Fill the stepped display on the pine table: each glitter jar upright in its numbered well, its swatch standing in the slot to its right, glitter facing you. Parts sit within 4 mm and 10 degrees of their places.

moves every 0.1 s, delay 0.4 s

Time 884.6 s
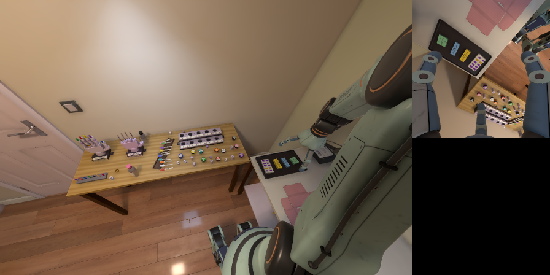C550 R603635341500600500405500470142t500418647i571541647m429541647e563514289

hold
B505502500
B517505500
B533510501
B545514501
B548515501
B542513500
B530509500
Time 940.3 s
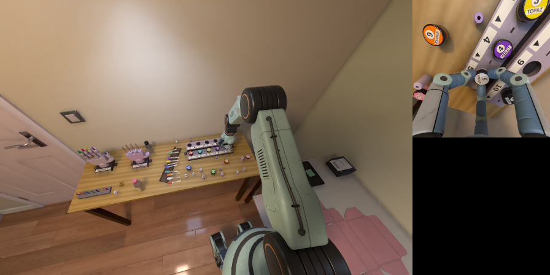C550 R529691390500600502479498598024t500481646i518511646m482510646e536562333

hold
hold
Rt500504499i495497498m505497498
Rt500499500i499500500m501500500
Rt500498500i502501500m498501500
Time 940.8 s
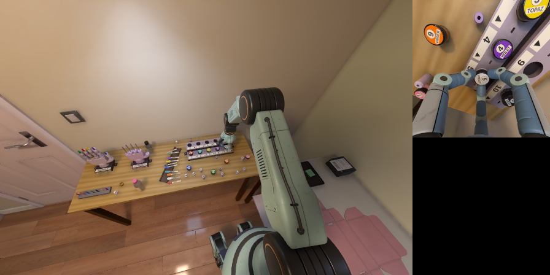C550 R530691390500600500479500598026t500480647i518511646m482511647e536562334

Rt500496500i504502500m497502500
Rm497502500
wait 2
Ri501502500m498501500
R500498501i501502500m498502500
R500494500
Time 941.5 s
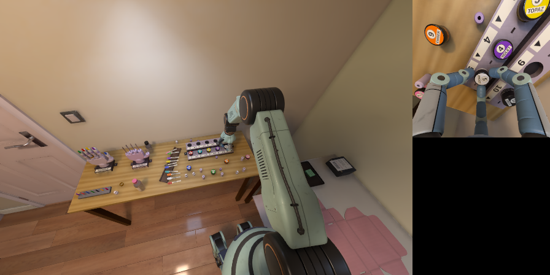C550 R530691390500600500479500598032t500477647i521512646m479512646e536562334

R499488498t500495500i505504500m495504500
R497481493500499500500i504502500m497502500
R493477487500497500500t500495500i502500500m498501500
R489477479500496500500t500498500
R486481473499494500500
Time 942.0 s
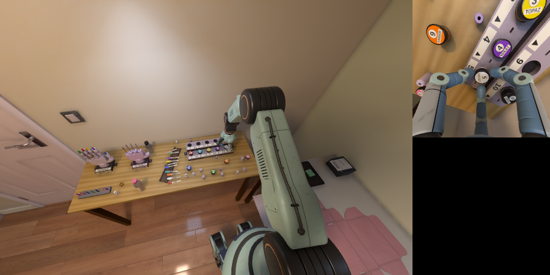C550 R529688389500600500479500598037t500476647i523514646m477514646e536560333

R484485470499493500500
R482489468500492500500
R482492467500492500500
R482495466499492500500
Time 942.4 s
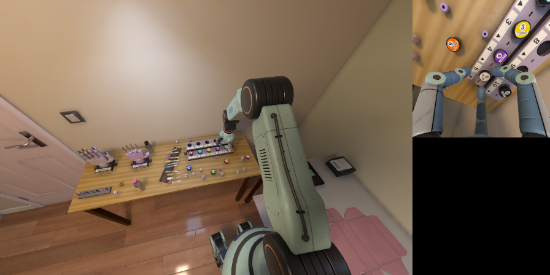C550 R525679381500600500473500596042t500471647i525515646m475515646e534549327

R482499465499491500500
R482503466499491500500
R482507467499492500500
R483511469499493500500
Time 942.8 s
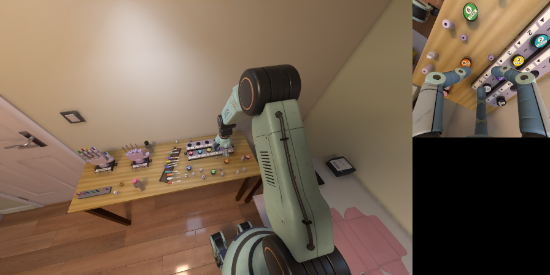C550 R518675366500600501461499592042t500471647i525514646m475515646e529540319

R485515473500494500500
R489515480500496501500
R494512487
R497508493500499500500
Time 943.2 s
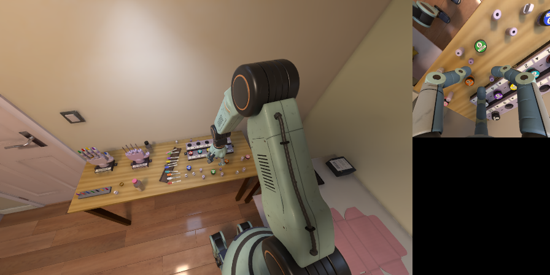C550 R510678352500600500450500587042t500471647i525514646m475515646e524537316

hold
hold
R500500500
hold
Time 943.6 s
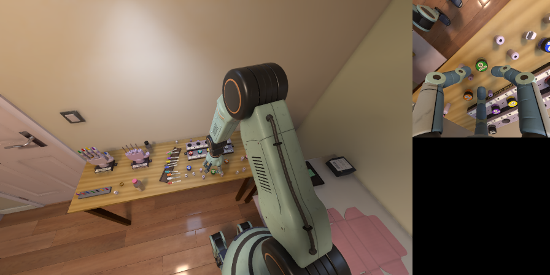C550 R507683346500600500447500585042t500471647i525514646m475515646e520539316

R500503500
R500509500
R500516501
R500522500
R500522500
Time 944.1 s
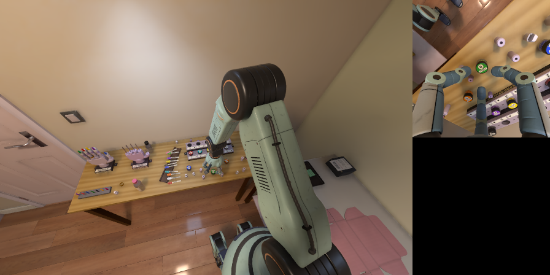C550 R507683345500600500447500585042t500471647i525514646m475515646e520540317

R500516500
R500509500
hold
hold
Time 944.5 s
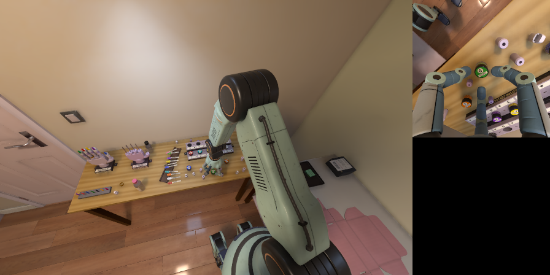C550 R507691345500600500447500585042t500471647i525514646m475515646e519547321

Rt500505500i497498500m504497500
hold
Rt500505500i497498500
Rt500505500i497498500m504498500
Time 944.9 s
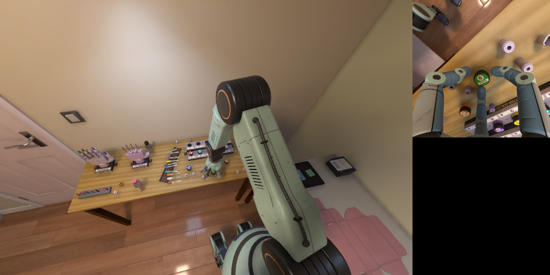C550 R507694346500600500447500585042t500471647i525514646m475515646e518549322

Rt500505500i497498500m504498500
Rt500505500i497498500m504498500
Rt500505500i496498500m504498500
Rt500500499m500499500
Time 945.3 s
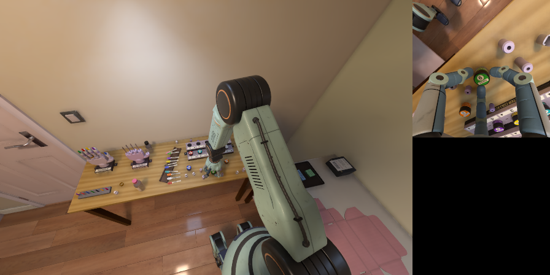C550 R507694346500600500447500585034t500476647i522513646m478512646e518548322

Rt500503498i497498498m504497498
Rt500507497i493496497m508495496
hold
hold
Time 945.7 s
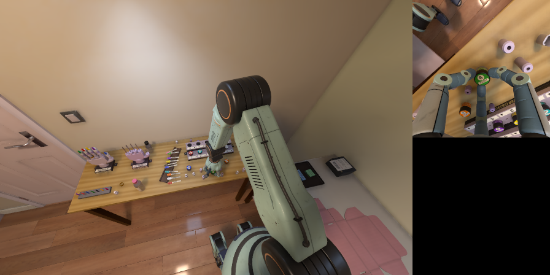C550 R507694346500600500447500585027t500481647i520511647m481511647e518548322

R499495501
R498489503t500505498i493496497
R494482507500501500500
R488476513500502501500
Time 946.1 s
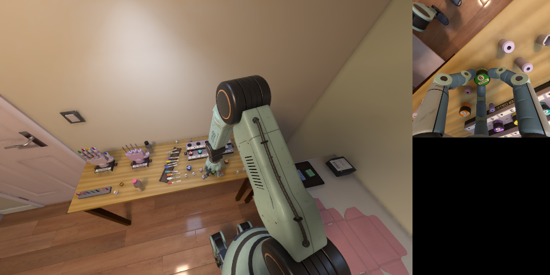C550 R507694346500600500447500585025t500482646i519511646m482511646e518548322

R482475521501504501500
R477476527502506501500
R474479529503507501500
R473481531503508501500
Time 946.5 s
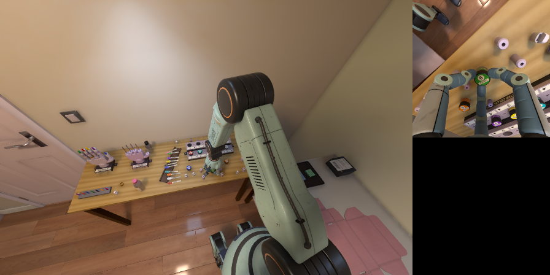C550 R505688348500600500447500585025t500482646i519511646m482511646e519544319

R473484532503508501500
R472487533503508501500
R471489534503508502500
R470492534504508502500
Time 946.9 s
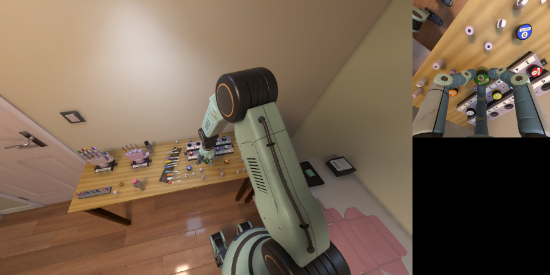C550 R496679358499600503454497589025t500482646i519511646m482511646e517542317

R471497533504508501500
R471502534503507501500
R474509530503506501500m509495496
R479514525503505501500t500507497i492495496m510494496
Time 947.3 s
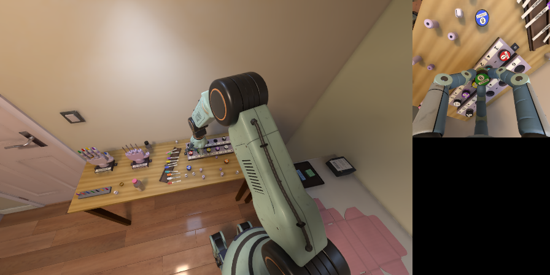C550 R482673374497600508467492594025t500482646i519511646m482511646e512547318

R485515518502503501500i491494495m511494495
R491512510t500508497i490494495
R497506504t500507497i492496496m509495496
Rt500505498i494497498m507495497
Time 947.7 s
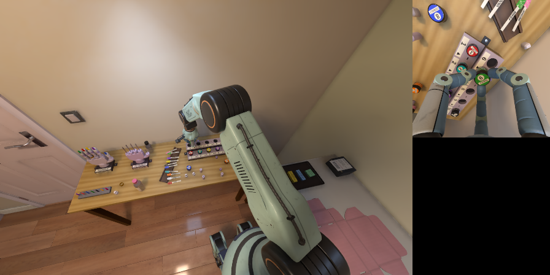C550 R470675387498599512477488596025t500482646i519511646m482511646e506559323

R500500500
hold
Ri493496497
R501504499
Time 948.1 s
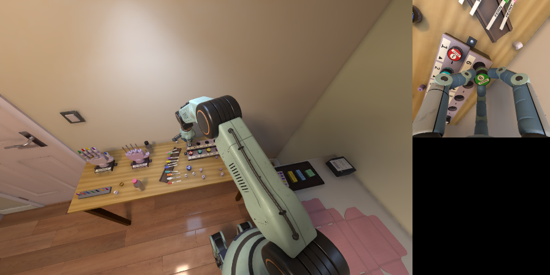C550 R467679391497599513479487597025t500482646i519511646m482511646e505564324

R501508499
R501509499500501500500
R500507499
R500506498
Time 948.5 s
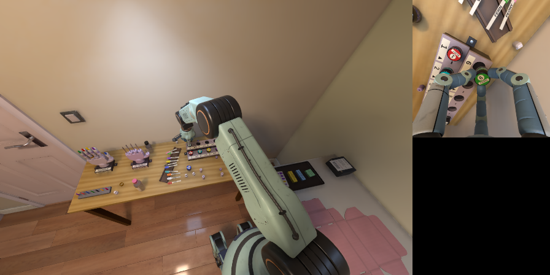C550 R467679391497599513478486597025t500482646i519511646m482511646e505564324

R500505498
R500504498499500500500
R500503499498500500500
R500504502495500499500
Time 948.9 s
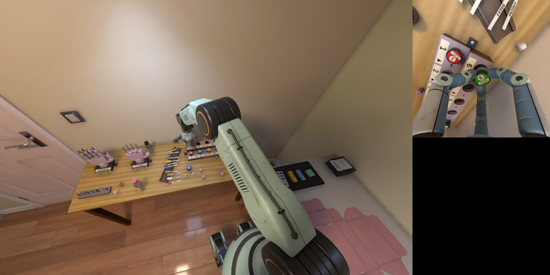C550 R467683391497599513479486597025t500481647i519511646m482511646e505566325

R500505503492500498500t500506497i493495497m510495496
R499504503492500498500
R499502503494500499500
R500501501496500500500i492496497
